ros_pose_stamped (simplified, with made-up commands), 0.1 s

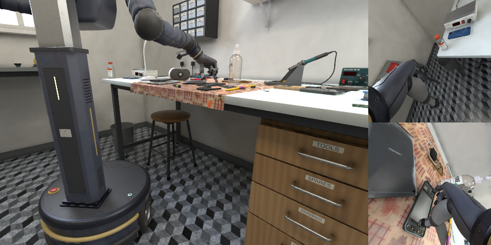R 180 -574 784, -23 -30 -93, 72 -69 4, 52, tips 15 1 125, 15 93 125, 6 43 74, -10 40 66, -21 39 59. L 401 294 952, 0 1 -100, -100 0 0, 72, tips 15 12 123, 15 -106 124, 6 -44 74, -10 -40 66, -22 -39 59. Base. Camera -817 -515 856, 95 8 -29, 8 -100 0
right_pose: {position: {x: 0.1804, y: -0.5743, z: 0.7843}, orientation: {x: 0.905, y: 0.380, z: -0.168, w: 0.093}}
right_gripper: {position: 0.0522}
right_thumb: {thumb_x: 0.0147, thumb_y: 0.0008, thumb_z: 0.1247}
right_index: {index_x: 0.0151, index_y: 0.0927, index_z: 0.1252}
right_middle: {middle_x: 0.0064, middle_y: 0.0434, middle_z: 0.0743}
right_ring: {ring_x: -0.0099, ring_y: 0.0397, ring_z: 0.0658}
right_little: {little_x: -0.0211, little_y: 0.0393, little_z: 0.0593}
left_pose: {position: {x: 0.4006, y: 0.2943, z: 0.9519}, orientation: {x: -0.706, y: 0.709, z: 0.001, w: 0.003}}
left_gripper: {position: 0.0716}
left_thumb: {thumb_x: 0.0152, thumb_y: 0.0119, thumb_z: 0.1230}
left_index: {index_x: 0.0150, index_y: -0.1055, index_z: 0.1237}
left_middle: {middle_x: 0.0063, middle_y: -0.0438, middle_z: 0.0744}
left_ring: {ring_x: -0.0096, ring_y: -0.0402, ring_z: 0.0660}
left_little: {little_x: -0.0216, little_y: -0.0392, little_z: 0.0594}
base: {forward: 0.0000, left: 0.0000, turn_left: 0.000}

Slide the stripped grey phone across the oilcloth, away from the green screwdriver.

right_pose: {position: {x: 0.1797, y: -0.5737, z: 0.7845}, orientation: {x: 0.871, y: 0.445, z: -0.177, w: 0.112}}
right_gripper: {position: 0.0526}
right_thumb: {thumb_x: 0.0148, thumb_y: 0.0009, thumb_z: 0.1247}
right_index: {index_x: 0.0152, index_y: 0.0929, index_z: 0.1252}
right_middle: {middle_x: 0.0064, middle_y: 0.0437, middle_z: 0.0739}
right_ring: {ring_x: -0.0099, ring_y: 0.0397, ring_z: 0.0655}
right_little: {little_x: -0.0215, little_y: 0.0394, little_z: 0.0589}
left_pose: {position: {x: 0.4005, y: 0.2944, z: 0.9518}, orientation: {x: -0.706, y: 0.709, z: 0.001, w: 0.003}}
left_thumb: {thumb_x: 0.0152, thumb_y: 0.0121, thumb_z: 0.1235}
left_index: {index_x: 0.0150, index_y: -0.1056, index_z: 0.1240}
left_ring: {ring_x: -0.0097, ring_y: -0.0402, ring_z: 0.0661}
left_little: {little_x: -0.0214, little_y: -0.0391, little_z: 0.0592}
